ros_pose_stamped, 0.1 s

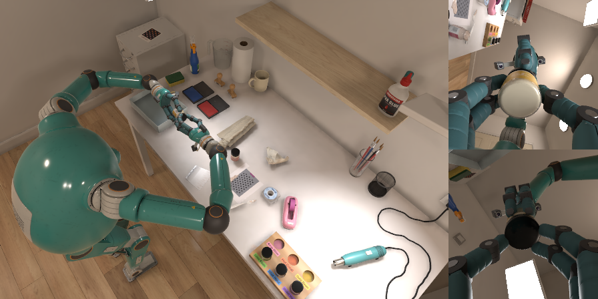R 479 -32 264, 2 100 -1, -91 2 41, 29, tips 0 -25 144, 12 26 146, -12 17 144. L 477 4 259, -2 -100 0, 27 -1 96, 28, tips 0 21 144, 12 -25 146, -12 -22 145. Base. Camera 36 -798 1305, 38 42 -82, 77 -63 3
right_pose: {position: {x: 0.4791, y: -0.0324, z: 0.2641}, orientation: {x: -0.380, y: 0.599, z: 0.588, w: 0.388}}
right_gripper: {position: 0.0293}
right_thumb: {thumb_x: 0.0000, thumb_y: -0.0250, thumb_z: 0.1444}
right_index: {index_x: 0.0115, index_y: 0.0257, index_z: 0.1464}
right_middle: {middle_x: -0.0115, middle_y: 0.0170, middle_z: 0.1444}
left_pose: {position: {x: 0.4767, y: 0.0045, z: 0.2592}, orientation: {x: 0.703, y: 0.091, z: -0.102, w: 0.698}}
left_gripper: {position: 0.0281}
left_thumb: {thumb_x: 0.0000, thumb_y: 0.0215, thumb_z: 0.1443}
left_index: {index_x: 0.0115, index_y: -0.0253, index_z: 0.1462}
left_middle: {middle_x: -0.0115, middle_y: -0.0221, middle_z: 0.1454}
base: {forward: 0.0000, left: 0.0000, turn_left: 0.000}

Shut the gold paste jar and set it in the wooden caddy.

right_pose: {position: {x: 0.4758, y: -0.0310, z: 0.2621}, orientation: {x: -0.381, y: 0.598, z: 0.591, w: 0.384}}
right_gripper: {position: 0.0145}
right_thumb: {thumb_x: 0.0000, thumb_y: 0.0064, thumb_z: 0.1304}
right_index: {index_x: 0.0115, index_y: -0.0003, index_z: 0.1370}
right_middle: {middle_x: -0.0115, middle_y: 0.0014, middle_z: 0.1384}
left_pose: {position: {x: 0.4784, y: 0.0038, z: 0.2616}, orientation: {x: 0.701, y: 0.090, z: -0.098, w: 0.700}}
left_gripper: {position: 0.0302}
left_thumb: {thumb_x: 0.0000, thumb_y: 0.0295, thumb_z: 0.1453}
left_index: {index_x: 0.0115, index_y: -0.0303, index_z: 0.1462}
left_middle: {middle_x: -0.0115, middle_y: -0.0311, middle_z: 0.1464}
base: {forward: 0.0000, left: 0.0001, turn_left: 0.000}
